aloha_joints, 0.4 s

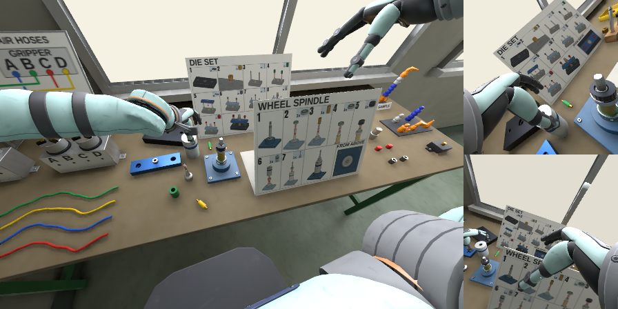R joints 127 119 -77 125 -95 89 -143, 378 -313 386, 12 46 -88, 97 -26 0, 81, tips 13 -10 103, 18 89 104, 3 90 105. L joints 106 43 -90 107 68 -57 101, 523 -49 143, 7 -23 -97, -91 39 -16, 65, tips 13 0 104, 20 -78 105, 5 -78 105. Torso joints 224. Base. Head -19 44. Camera 146 -28 491, 57 -23 -79, -32 -95 5
[1.844, 0.754, -1.576, 1.860, 1.185, -0.996, 1.767, 0.80, 0.013, 0.000, 0.104, 0.020, -0.078, 0.105, 0.005, -0.078, 0.105, 2.224, 2.073, -1.347, 2.181, -1.667, 1.549, -2.488, 1.00, 0.013, -0.010, 0.103, 0.018, 0.089, 0.104, 0.003, 0.090, 0.105, 0.224, 0.000, 0.000, 0.000, -0.330, 0.764]

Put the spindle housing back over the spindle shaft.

[1.787, 0.761, -1.556, 1.835, 1.187, -1.078, 2.042, 0.80, 0.013, 0.000, 0.104, 0.020, -0.078, 0.105, 0.005, -0.078, 0.105, 2.224, 2.074, -1.347, 2.181, -1.667, 1.548, -2.488, 1.00, 0.013, -0.010, 0.103, 0.018, 0.089, 0.104, 0.003, 0.090, 0.105, 0.224, 0.000, 0.000, 0.000, -0.329, 0.764]
